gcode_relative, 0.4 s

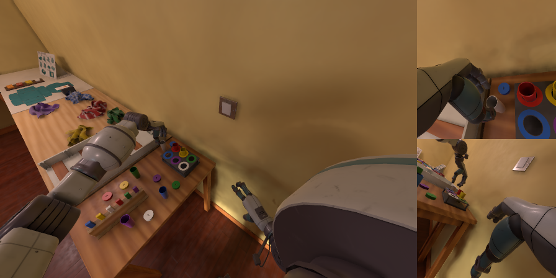R 279 -308 73, 57 -10 -82, 80 -14 58, 119, tips 21 -14 152, 30 130 154, 6 130 154. L 846 -117 115, -1 0 -100, -77 64 1, 50, tips 22 -23 153, 33 -93 155, 9 -93 154. Camera 135 -43 742, 61 -37 -70, -52 -85 0

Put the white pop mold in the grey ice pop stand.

T1 G91 G1 X0.1 Y0.0 Z0.0
T2 G91 G1 X0.2 Y0.1 Z-29.9 A0.0 B0.0 C0.0 S43.9
T2 M100 (thumb) -0.2 -5.4 -0.5
T2 M100 (index) 0.0 3.2 -0.5
T2 M100 (middle) 0.0 2.1 -0.5
